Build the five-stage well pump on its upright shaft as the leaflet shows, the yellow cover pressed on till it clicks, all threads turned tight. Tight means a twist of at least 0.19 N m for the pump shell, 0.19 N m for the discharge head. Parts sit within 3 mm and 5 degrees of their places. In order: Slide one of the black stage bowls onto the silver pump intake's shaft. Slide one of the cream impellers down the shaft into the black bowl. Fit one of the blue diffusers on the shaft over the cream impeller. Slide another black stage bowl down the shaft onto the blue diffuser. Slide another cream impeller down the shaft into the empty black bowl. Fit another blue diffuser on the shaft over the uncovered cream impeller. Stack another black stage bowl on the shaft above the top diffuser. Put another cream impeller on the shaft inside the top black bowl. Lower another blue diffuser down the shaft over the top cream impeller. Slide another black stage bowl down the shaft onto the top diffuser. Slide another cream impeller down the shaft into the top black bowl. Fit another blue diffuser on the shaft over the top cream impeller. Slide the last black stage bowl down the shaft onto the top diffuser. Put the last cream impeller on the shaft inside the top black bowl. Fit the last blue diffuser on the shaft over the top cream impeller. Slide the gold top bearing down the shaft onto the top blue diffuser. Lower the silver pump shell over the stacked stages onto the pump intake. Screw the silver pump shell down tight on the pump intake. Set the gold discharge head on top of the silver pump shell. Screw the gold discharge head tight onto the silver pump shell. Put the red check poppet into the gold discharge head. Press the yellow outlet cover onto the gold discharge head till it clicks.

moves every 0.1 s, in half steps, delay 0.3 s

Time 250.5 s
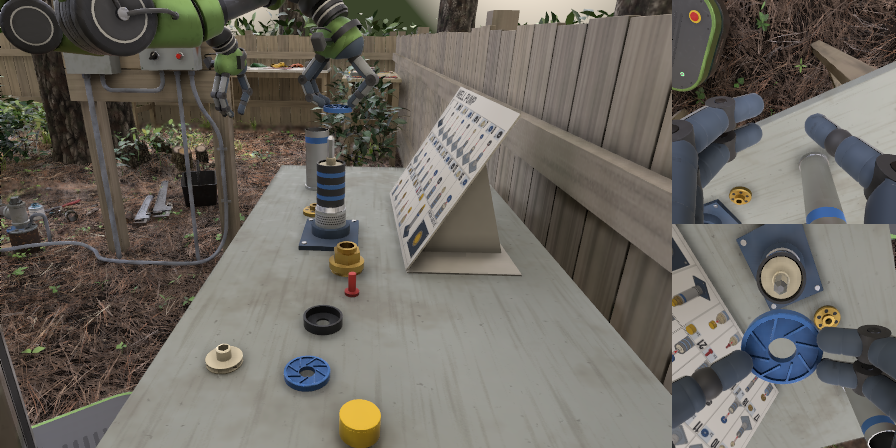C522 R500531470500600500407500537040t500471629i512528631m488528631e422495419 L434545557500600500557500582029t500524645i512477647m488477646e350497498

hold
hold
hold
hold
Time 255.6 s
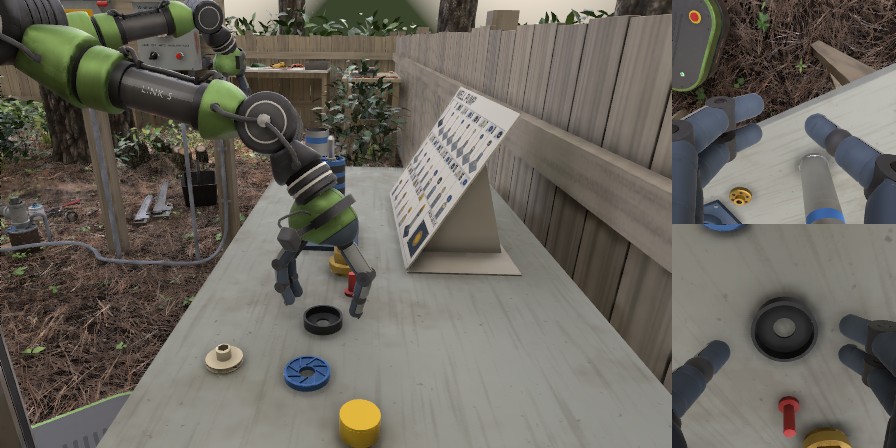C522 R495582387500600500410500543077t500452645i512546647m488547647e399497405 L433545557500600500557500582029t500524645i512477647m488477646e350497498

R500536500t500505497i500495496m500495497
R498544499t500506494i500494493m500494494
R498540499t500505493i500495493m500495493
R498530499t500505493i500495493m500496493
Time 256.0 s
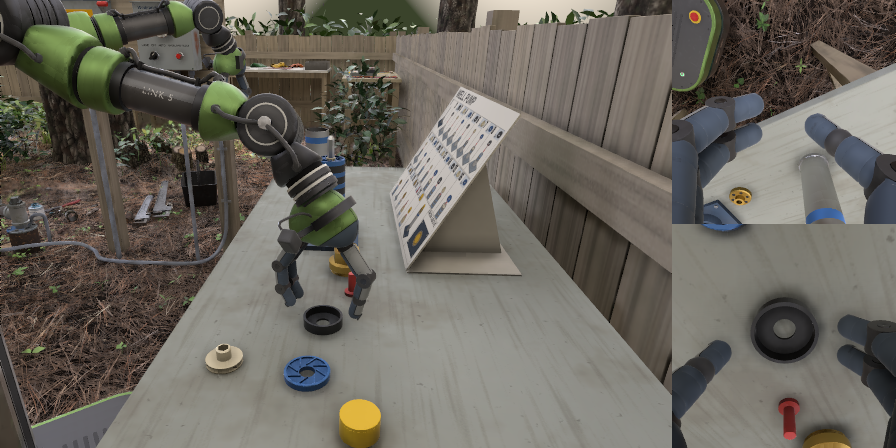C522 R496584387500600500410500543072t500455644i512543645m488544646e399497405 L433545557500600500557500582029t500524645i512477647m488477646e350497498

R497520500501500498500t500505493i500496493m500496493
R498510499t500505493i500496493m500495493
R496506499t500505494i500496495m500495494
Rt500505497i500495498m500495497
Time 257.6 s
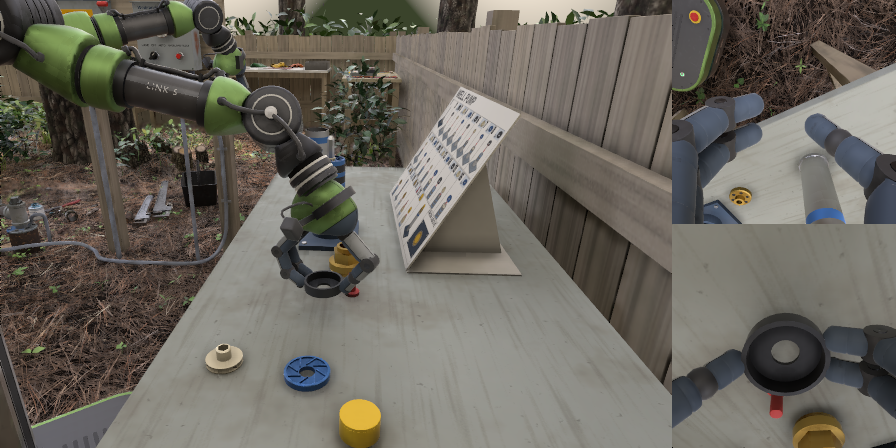C522 R496580395500600500410500543047t500468630i512532631m488532631e398497404 L433545557500600500557500582029t500524645i512477647m488477646e350497498

R501420607
R503418605499500502500
R502418602
R501418604
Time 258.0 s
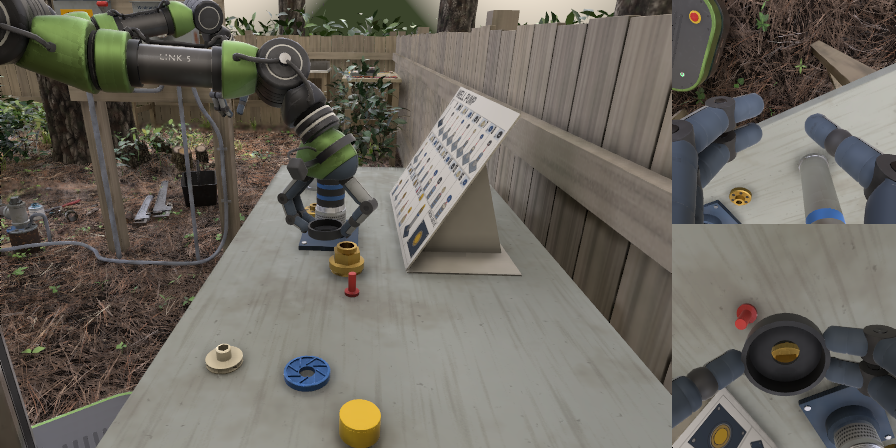C522 R496567414500600499410500543047t500468630i512532631m488532631e397497402 L433545557500600500557500582029t500524645i512477647m488477646e350497498

R501420604
R503424608
R502430609
R502440609500500503500
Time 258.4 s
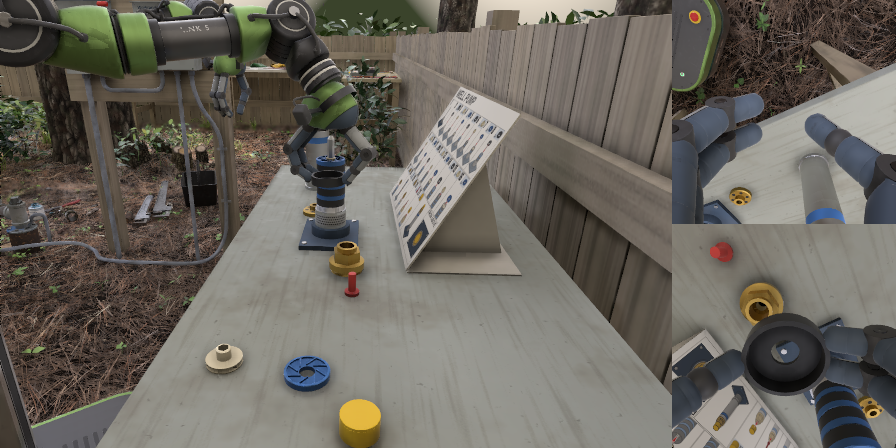C522 R497553432500600498410501543047t500468630i512532631m488532631e402497402 L433545557500600500557500582029t500524645i512477647m488477646e350497498

R501452607
R501474591
R500490570
R499502540
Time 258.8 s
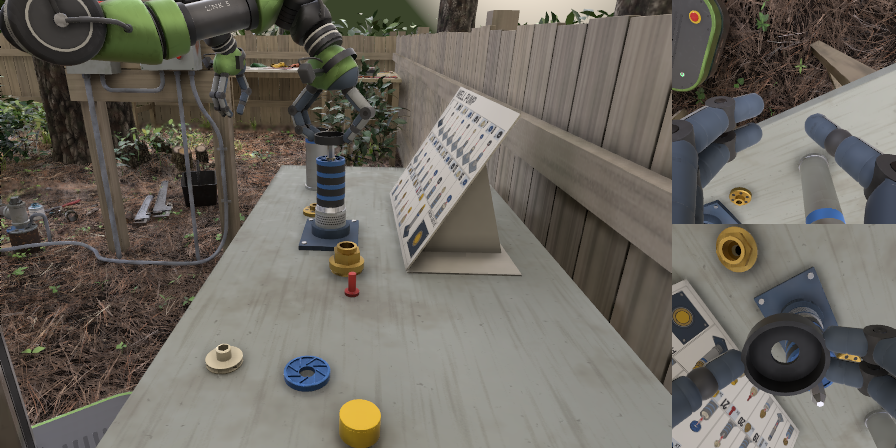C522 R497541451499600498410500543047t500468630i512532631m488532631e412497408 L433545557500600500557500582029t500524645i512477647m488477646e350497498

R499500517
R497500503
hold
hold
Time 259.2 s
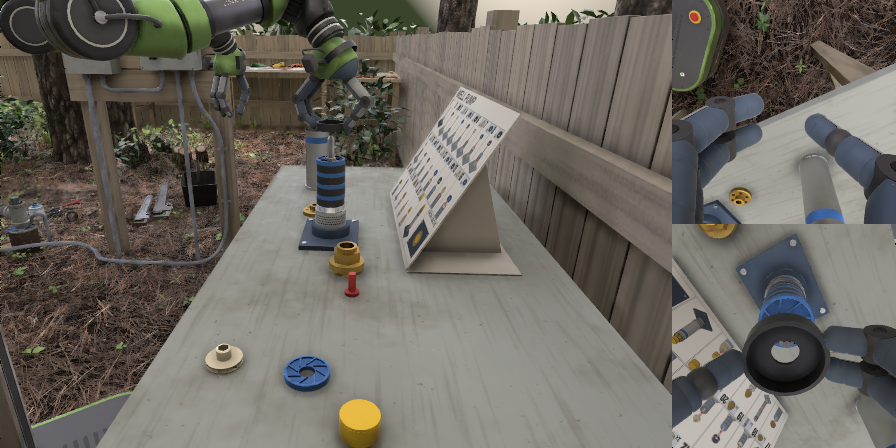C522 R498539463498600498410499543047t500468630i512532631m488532631e418496415 L433545558500600500557500582029t500524645i512477647m488477646e349497498

hold
hold
R500508500
R500518497
R500532497499500502500
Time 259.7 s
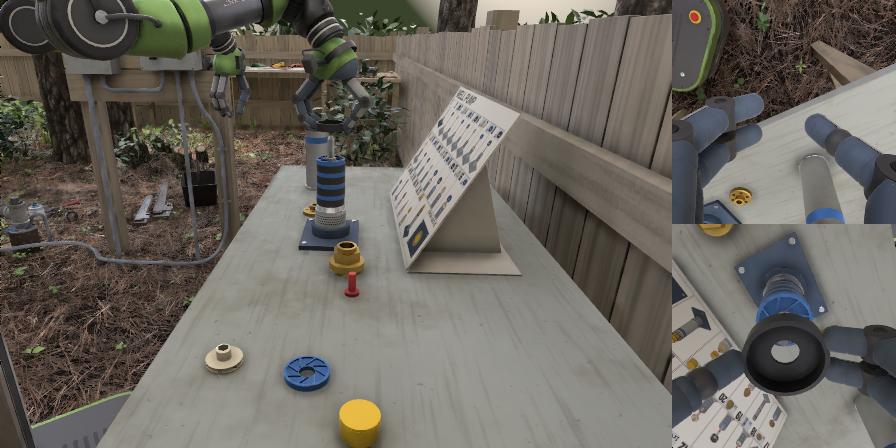C522 R497540463498600498410499543047t500468630i512532631m488532631e418496415 L433545557500600500557500582029t500524645i512477647m488477646e349497498

R500544497
R498550499
R498548499
R498540499
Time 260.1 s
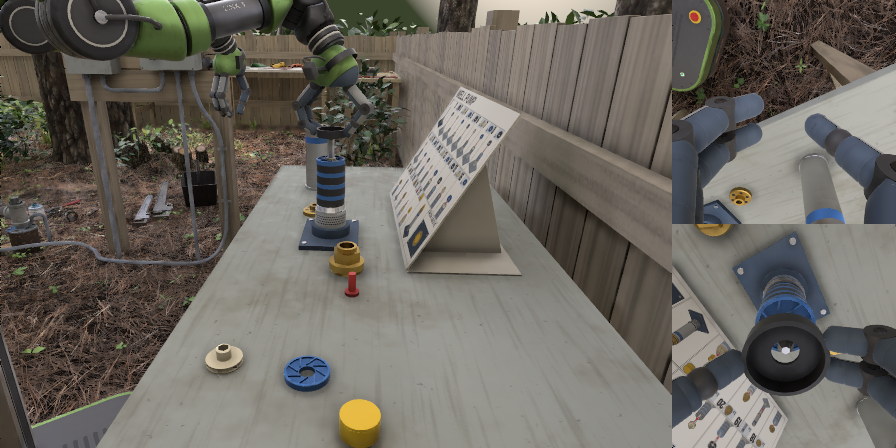C522 R498543463498600498410499543047t500468630i512532631m488532631e418496415 L433545557500600500557500582029t500524645i512477647m488477646e349497498

R498530499
R498518499
hold
hold
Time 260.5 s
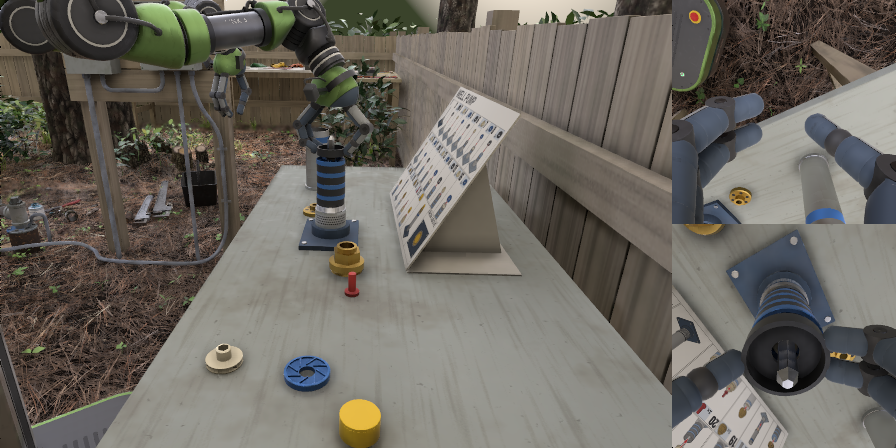C522 R498552463498600498410499543047t500468630i512532631m488532631e418496415 L433545557500600500557500582029t500524645i512477647m488477646e349497498

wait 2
R498500499t500502499i500498499m500498499
R498498499t500499500i500499500m500499500
Rt500498502i500501502m500501502
R498492499t500497505i500503505m500503505
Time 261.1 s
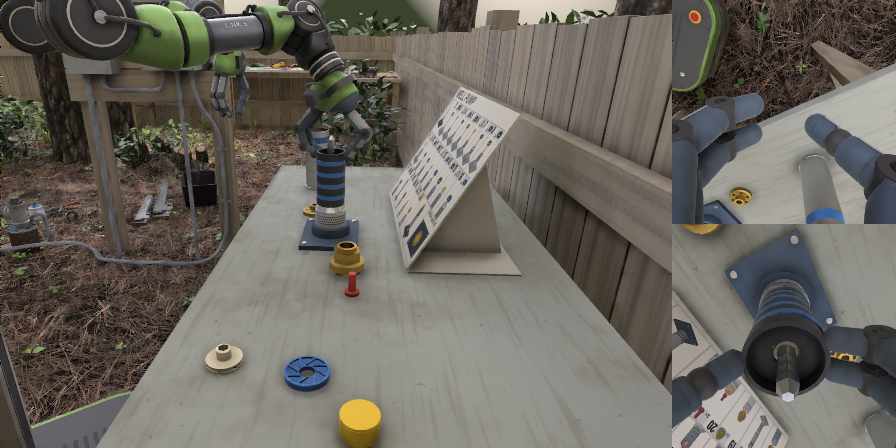C522 R498553463498600498410499543048t500467630i512532631m488532631e418496415 L433545557500600500557500582029t500524645i512477647m488477646e349497498

R498468499t500497506i500504506m500504506
R495438496500502500500t500497505i500503505m500503505
R483408489500508500500i500502503m500502503
R469396480502518501500
R454418465502530501500t500499500
R444452452500538500500
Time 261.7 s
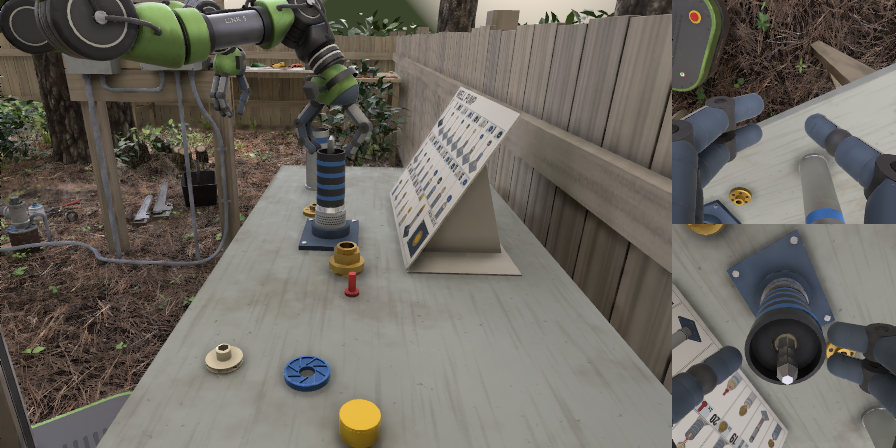C522 R498548463498600498410499543056t500463636i512536637m488536637e418496415 L433545557500600500557500582029t500524645i512477647m488477646e349497498

R443492441500544500500
R446518433499546502500
R455538425499546502500
R463548419499546502500
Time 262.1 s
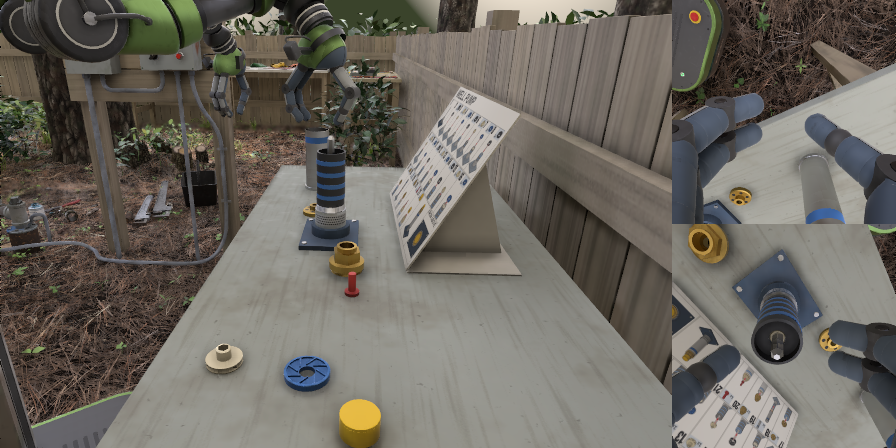C522 R491534458498600499417499556059t500462637i512537638m488537638e415497412 L433545557500600500557500582029t500524645i512477647m488477646e349497498

R472556408499546502500
R478560400499546502500
R486562391497546500500
R491560384497546500500
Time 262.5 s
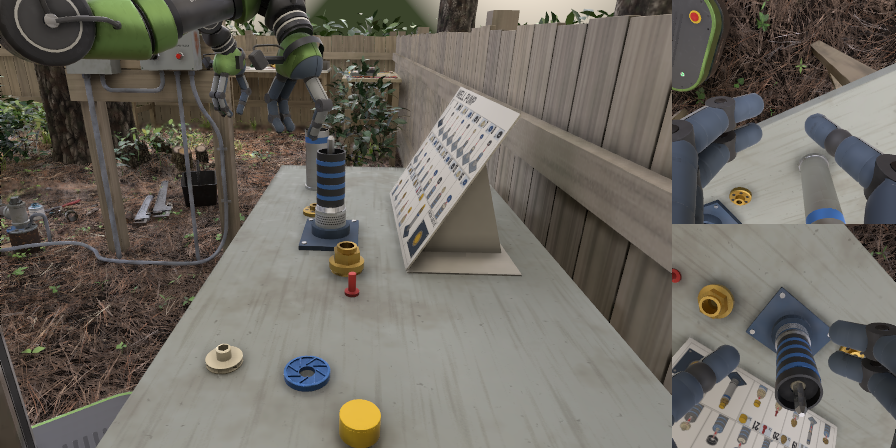C522 R483539446497600500436498577059t500461637i512537638m488537638e407497405 L433545557500600500557500582029t500524645i512477647m488477646e349497498

R494556380497546500500
R495554375497546500500
R494550374498544499500
R491548372498544499500
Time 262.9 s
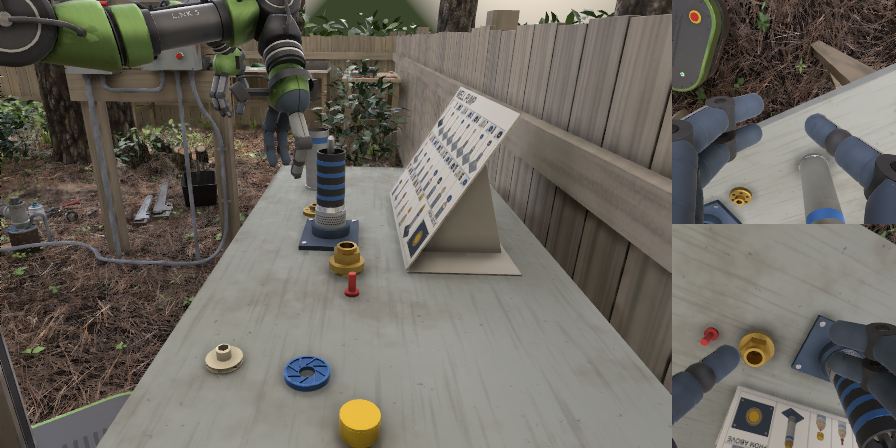C522 R480550427496600500460499592059t500461637i512537638m488537638e400497401 L433545557500600500557500582029t500524645i512477647m488477646e350497498

R485546372497544497500
R478546374497544497500
R469548377497544497500
R460552380497544497500
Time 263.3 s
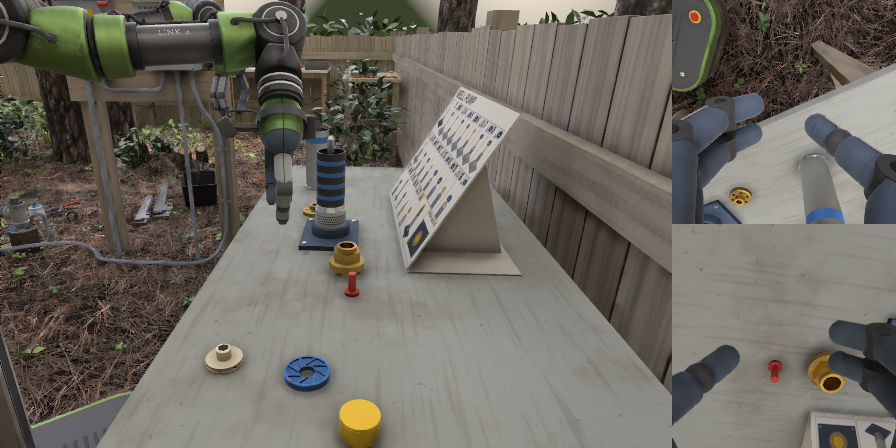C522 R480559405496600501487498599059t500461637i512537638m488537638e396497401 L433545557500600500557500582029t500524645i512477647m488477646e350497498

R454556385497544497500
R449560394495544496500
R453562415497538497500
R459558439497528497500
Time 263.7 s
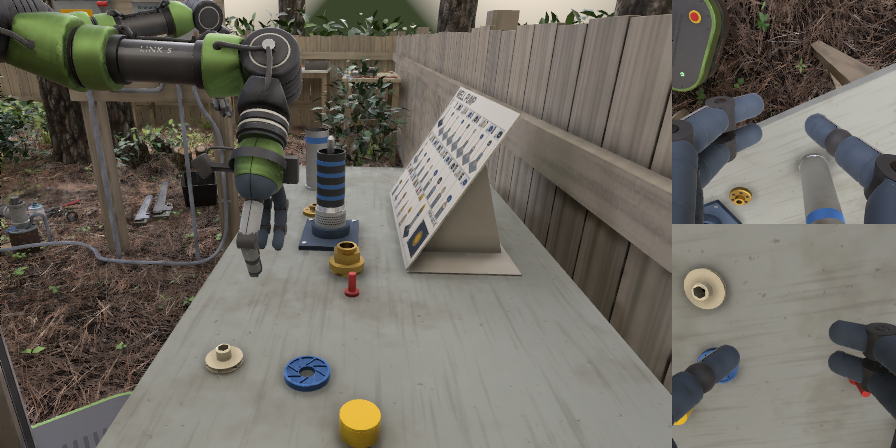C522 R475568384497600501514499599059t500461637i512537638m488537638e394497404 L433545557500600500557500582029t500524645i512477647m488477646e350497498

R475538464
R487518484498506499500
R495504496498502499500
hold
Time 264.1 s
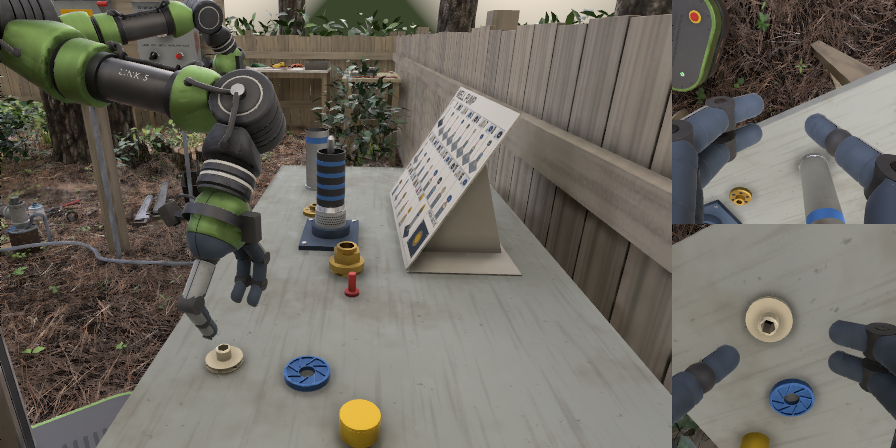C522 R468577369499600501535500594059t500461637i512537638m488537638e395497407 L433545557500600500557500582029t500524645i512477647m488477646e350497498

hold
R498510499t500504494i500496494m500496494
R498520499t500505493i500496493m500496493
R501526498t500505494i500496494m500496494
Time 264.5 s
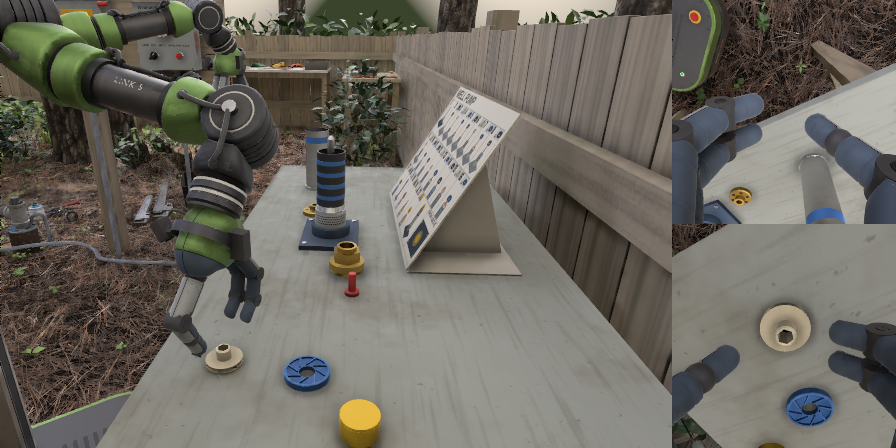C522 R466581366500600500540500592059t500461637i512537638m488537638e395497407 L433545557500600500557500582029t500524645i512477647m488477646e350497498

R501526498t500505497i500496497m500496497
R500524500t500505499i500495499m500495499
R498522499m500496499
R498518499t500505500i500495500m500494500
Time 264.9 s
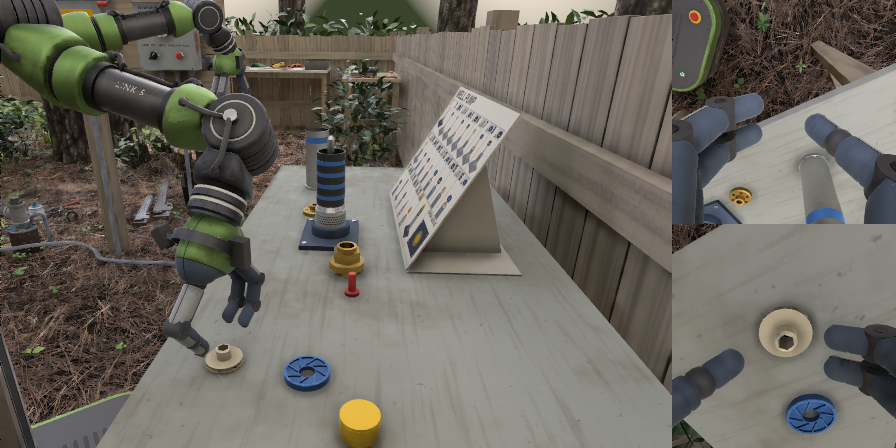C522 R466583366500600500540500592050t500466631i512533633m488533633e396497407 L433545557500600500557500582029t500524645i512477647m488477646e350497498

R498514499t500505500i500495500m500495500
R498510499t500505500i500495500m500495500
R498508499t500505500i500495500m500495500
Rt500505500i500495500m500495500
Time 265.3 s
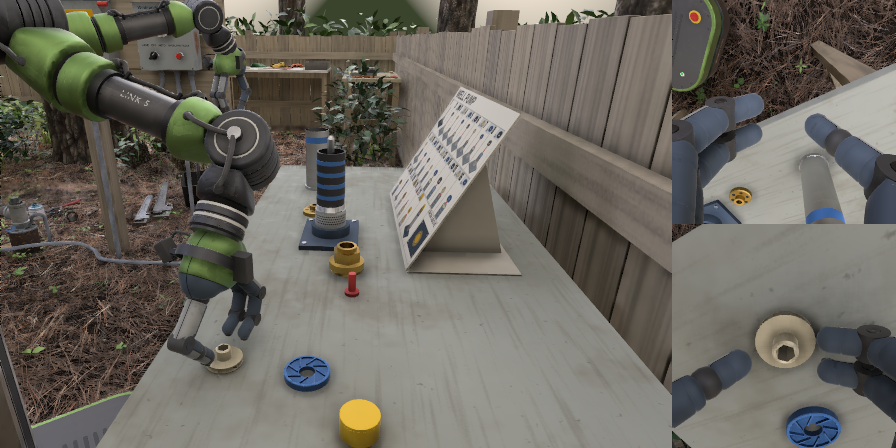C522 R466588366500600500539500592039t500471630i512528631m488528631e398497406 L433545557500600500557500582029t500524645i512477647m488477646e350497498

R500504500t500505500i500495500m500495500
Rt500505500i500495500m500495500
R497504500t500505500i500495500m500495500
R497502500t500505500i500495500m500495500
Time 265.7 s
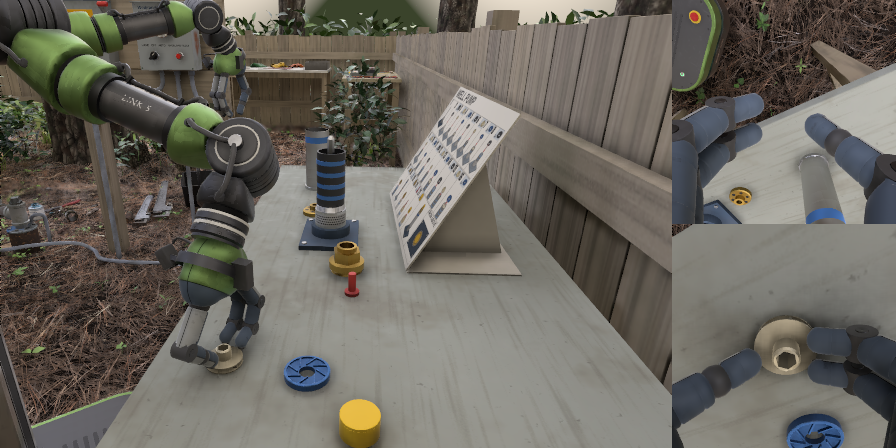C522 R466590366500600500539500592027t500478630i512522631m488521631e399497406 L433545557500600500557500582029t500524645i512477647m488477646e350497498

Rt500505500i500495500m500495500
Rt500505500i500495500m500495500
Rt500501500i500495500m500495500
Rt500501499i500498499m500499499
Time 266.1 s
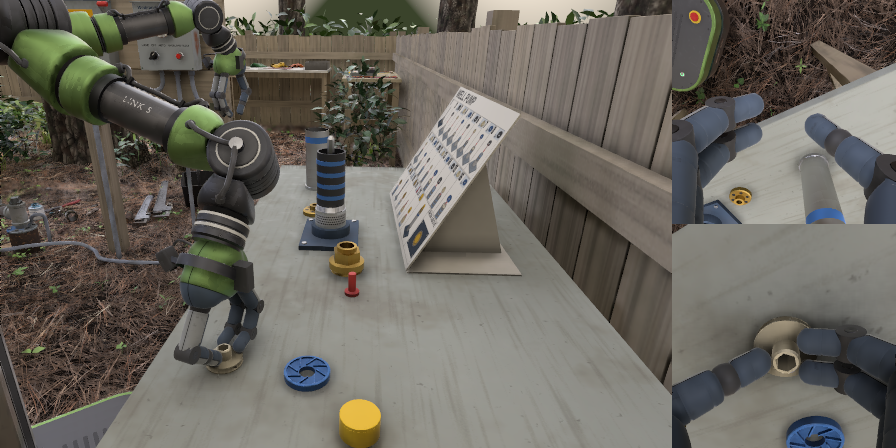C522 R466590366500600500540500592015t500484630i512516631m488516631e399497406 L433545557500600500557500582029t500524645i512477647m488477646e350497498

R498498499t500504497i500497497m500497497
R499486502t500507496i500496497m500496497
R502468507500498500500
R510454526500492500500
